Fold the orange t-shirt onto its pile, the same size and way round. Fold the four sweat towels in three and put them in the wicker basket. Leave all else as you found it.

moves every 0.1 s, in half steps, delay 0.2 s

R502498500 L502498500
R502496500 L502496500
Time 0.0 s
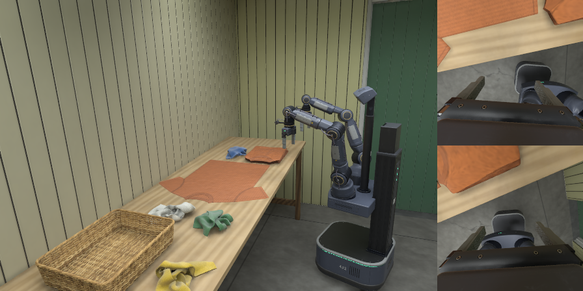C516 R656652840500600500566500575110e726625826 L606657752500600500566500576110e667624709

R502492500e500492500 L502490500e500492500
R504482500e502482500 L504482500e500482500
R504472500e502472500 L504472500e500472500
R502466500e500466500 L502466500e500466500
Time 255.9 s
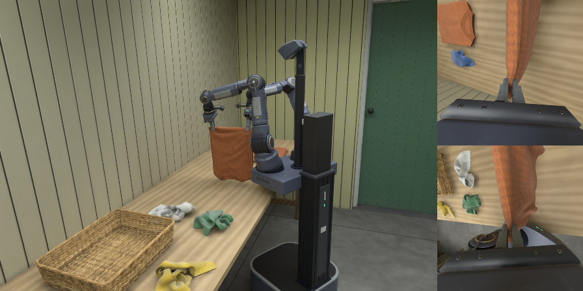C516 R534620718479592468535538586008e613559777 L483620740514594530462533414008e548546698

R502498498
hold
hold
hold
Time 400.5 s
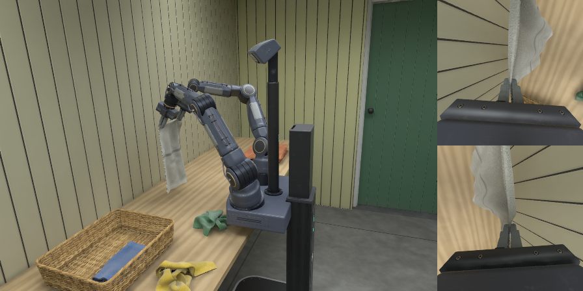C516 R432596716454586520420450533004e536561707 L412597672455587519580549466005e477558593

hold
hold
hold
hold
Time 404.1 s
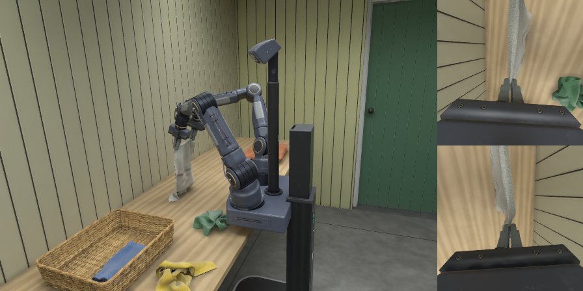C516 R451628710471595512413469537004e545560709 L432628665471595512587531463005e479555587

R543542483497500490500 L541542481497500490500
R545542483497500490500e508502505 L543544481495500490500
R545544481497500488500 L543546481495500488500
R545544483495500488500 L545544481495500488500
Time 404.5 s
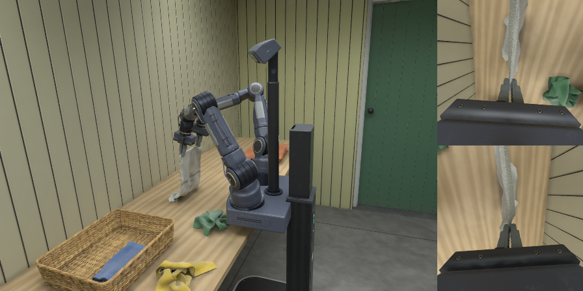C516 R459637706478597509411476538004e548560708 L440637662478597510589524462005e479555586

R541542483495500490500 L543542479495500490500
R543542483495500490500 L543542479495500490500
R545544481497500488500 L543544481495500490500
R545542481497500488500 L543544481495502488500
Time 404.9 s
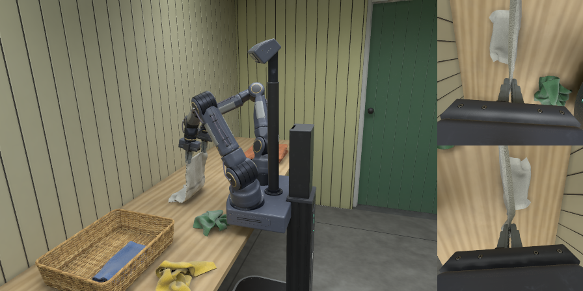C516 R468647703484599506409483539004e549560709 L448647658484599507591517462005e479555587

R545542481495500490500 L543544479495502488500
R543540481495500490500 L543540479495500490500
R545540481495500490500 L545542479495500490500
R545538481497500490500 L545540479495500490500
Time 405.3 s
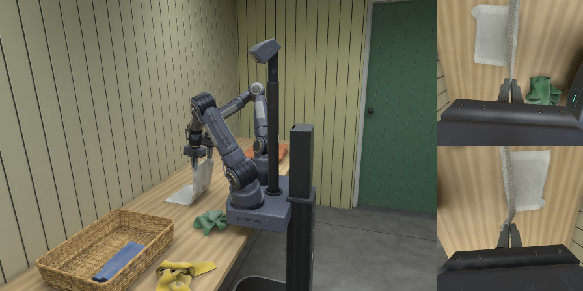C516 R476656699491600503408491539004e550560709 L457656655492600504591509461005e478556588

R545538481497500490500 L545540479495500488500
R545538481497500488500 L547540479495500488500
R547538481495500488500 L547540479495500488500
R547536479495500490500 L547536479495500490500
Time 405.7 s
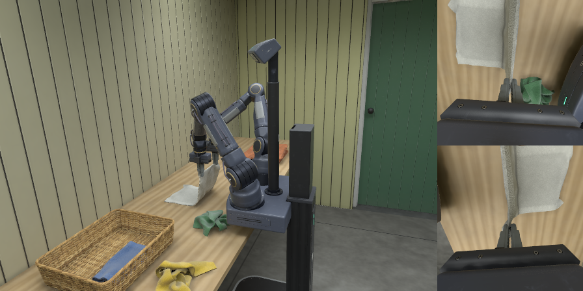C516 R485664696498600501408498539004e549561710 L466664651498600500592502461005e477557590

R547536479495500490500 L546536477495500490500
R547536479497500488500 L548536476495500488500
R547534479497500488500e491516519 L547536479495500488500
R545530481497500490500 L543534479495500490500
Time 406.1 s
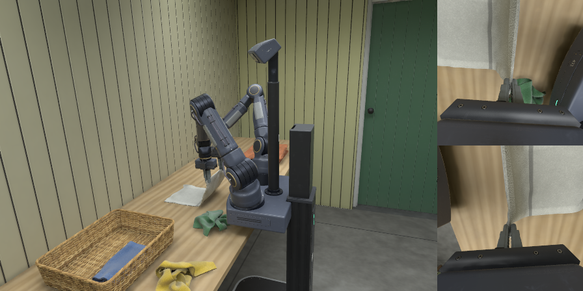C516 R494672692505600497408506539004e548562712 L475672647505600497592494461005e476558592

R543528483495500492500 L543530481497500490500
R539526483495500492500 L541526481497500492500
R533524484497500492500 L533524484497500492500
R529520486497500492500 L529520484497500492500
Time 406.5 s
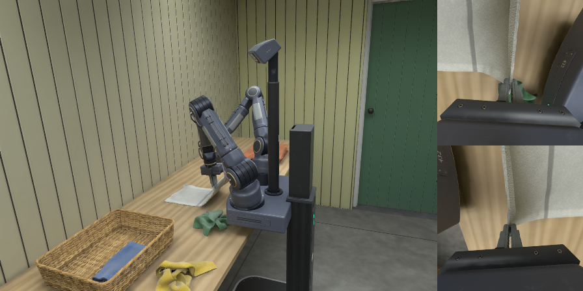C516 R503679688512599494409513539004e547565715 L484679643512599495591487461005e474561596

R527516488498500494500 L527518486498500494500
R523512490500500496500 L523514488498500496500
R519512491500500496500 L519512491498500496500
R515508491 L513508491
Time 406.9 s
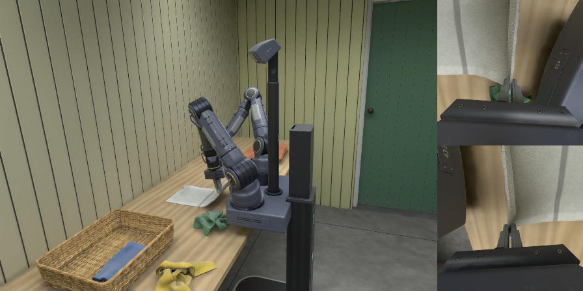C516 R509683685516598492410518539004e545567717 L489683641516598493591482461005e473562599

R512506493 L512506493
R508502497500500498500 L508502493500500498500
L504500496
hold
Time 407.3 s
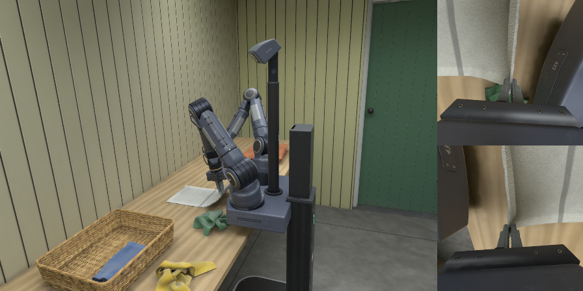C516 R512685684518598492410519539004e544568717 L492685640518598492590481462005e473563600

R500498498
hold
R498496500 L498498498
R494494502502500502500 L492494501500500502500
R486492505502500506500 L484490505502500506500
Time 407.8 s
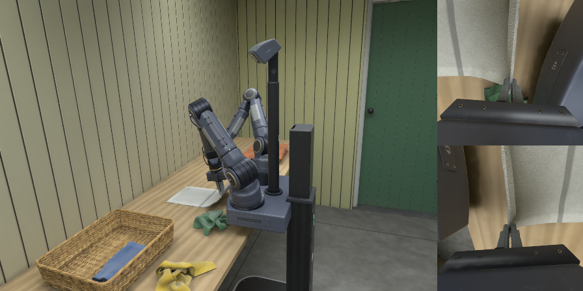C516 R512685684519598492410520539004e543568718 L492685640518598492590480462005e473564600

R477488510503500508500 L479486510503500508500
R469486514505500510500 L471486514505500510500
R465486517505498512500 L465486517505500512500
R461490517507498512500 L461488517505500512500
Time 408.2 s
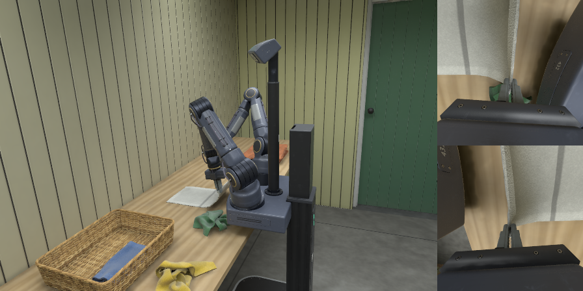C516 R508683686514599493409516539004e544567717 L488683642514599494591484461005e474562599

R461492517507500512500 L461492515505500512500
R461498515505500510500 L461498515
R461502515500500504500 L463502513
R463508513500500498500 L463508513500500500500
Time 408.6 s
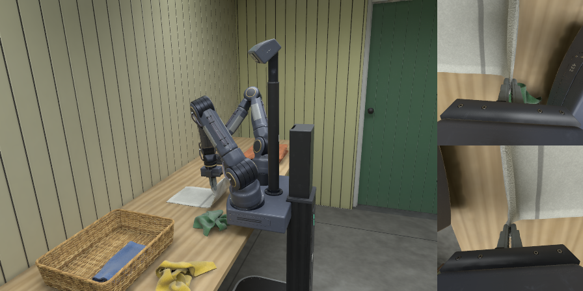C516 R500681690506600498408507539004e544566715 L480681646507600497592493461005e475561599

R463510515500500496500 L463512513500500498500
R465514513500500496500e470534524 L465516513498500496500
R467518512498500496500 L467518512498500496500
R469520512498500496500 L469520512498500496500
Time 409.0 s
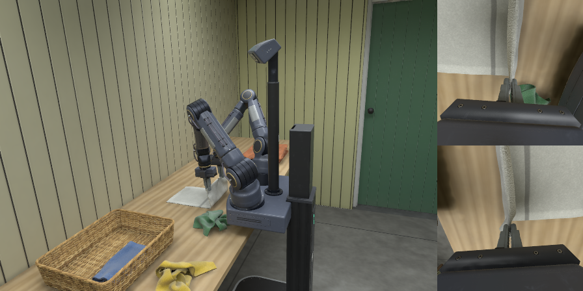C516 R491683693508600497408508539004e539570719 L472684649508600497592492461005e471564600

R471520512498500494500 L471520510498500494500
R473520510497500492500 L473522510497500492500
R473524510497500492500 L475524508497500490500
R475528510497500492500 L475526508497500490500
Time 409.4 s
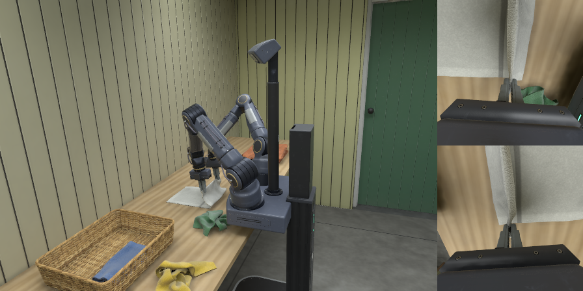C516 R485688696512599495409513539004e533577723 L466688652512599494591487461005e466570602

R477530508497500490500 L477528508497500492500
R478528506497500490500 L478530506495500492500
R482526505497500492500 L482528505495500492500
R488524505498500494500 L486526503497500492500
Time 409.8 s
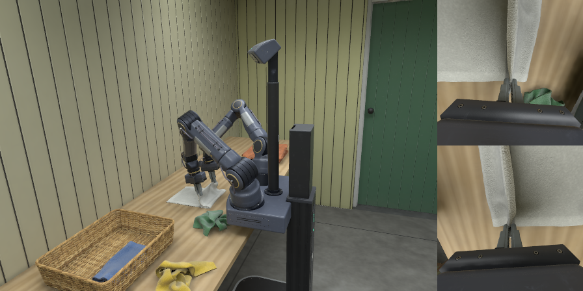C516 R479694699518598492410520538004e526585726 L461694654518598492590480462005e459578605

R490522503498500494500 L490522503500500494500
R492516503 L494516500500500496500
R494510500500500496500 L496510500498500496500
R498506500 L498506500
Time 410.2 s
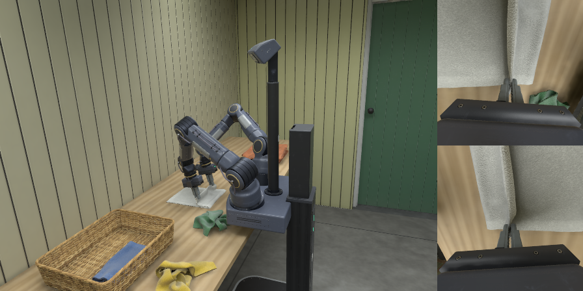C516 R476699700523597490411525538004e520592727 L457699655523597490589475462005e455585607

hold
hold
hold
hold
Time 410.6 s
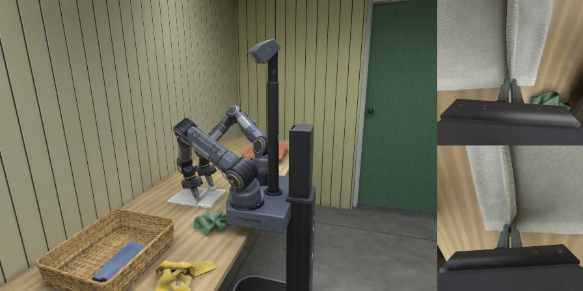C516 R476700700524597490411526538004e518594727 L457701656524597490589474462005e454588608

hold
R500498498 L500498496
L500498494
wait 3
R500498498500500500510 L500498498500500500510
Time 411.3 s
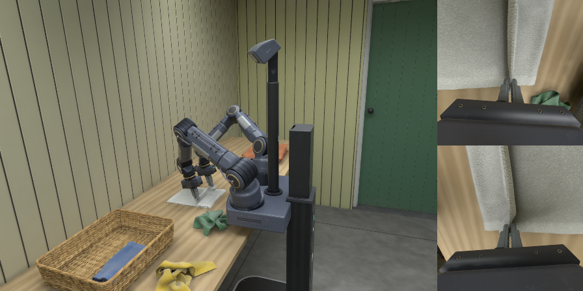C516 R476700700524597490411526538004e518594727 L457700655524597490589474462005e454587608

R498498500500500500509 L498498498500500500509
R496498500 L496498500
R496498500500500498518 L496498500500500500517
R496498500 L496498500
R496496500500498500517 L494498500500498500517
R494496500 L494496502
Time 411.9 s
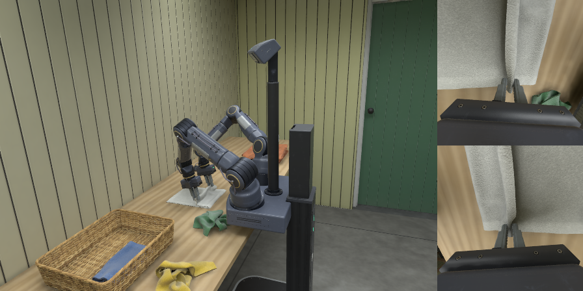C516 R475700700524597490411526538013e518594727 L456700655524597489589474462014e454588608

R490496501 L490496503
R473490508502500506500 L475488510502500506500
R453480518503500510504 L453480518505500510520
R443472522505500512500 L441472522507500512500
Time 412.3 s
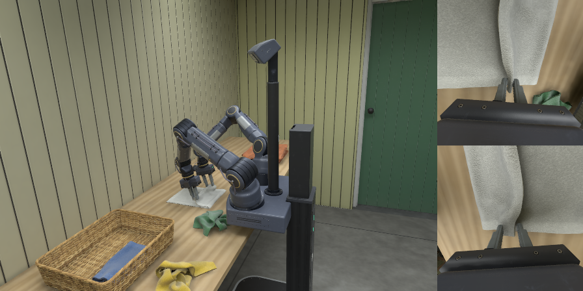C516 R473700701524597490411526537030e517594727 L454700656524597490589474463014e454588608

R441472522505500510504e490504497 L439472521505500512505
R441470520505500510500 L441472520505500510500
R443472520505500510504 L443472520505500510503
R441476522505500510500 L441478520505500510500
